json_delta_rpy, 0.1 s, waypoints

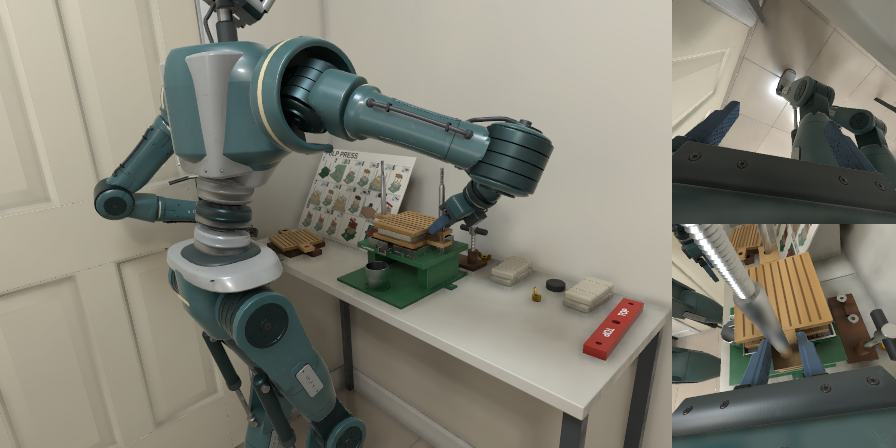R 401 -204 916, 0 74 -67, 100 -1 0, 33. L 119 270 716, -3 -11 -99, 29 -95 9, 110. Base. Camera -377 -803 1239, 59 75 -30, 77 -63 -7

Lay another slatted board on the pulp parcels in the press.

{"right": {"position": {"x": -0.5, "y": -0.2, "z": 0.9}, "rotation": {"roll": -0.3, "pitch": 0.3, "yaw": 0.5}, "grip": 0.42}, "left": {"position": {"x": -0.6, "y": 0.2, "z": 0.0}, "rotation": {"roll": -0.1, "pitch": -0.1, "yaw": 0.0}}, "base": {"forward": -0.3, "left": 0.6, "turn_left": 0.0}}
